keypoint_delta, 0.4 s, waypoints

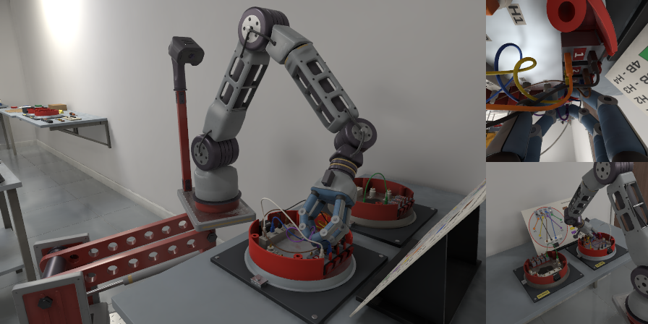R 144 333 591, -44 71 -55, 72 -8 -69, 0, tips 19 -8 146, 18 7 145, -18 8 146, -18 -8 147. Base. Camera 414, -1 27 96, 100 2 0

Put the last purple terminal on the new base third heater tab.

R502502498500501500500501500t500529481i500462472m500459468r500542467 B500500500
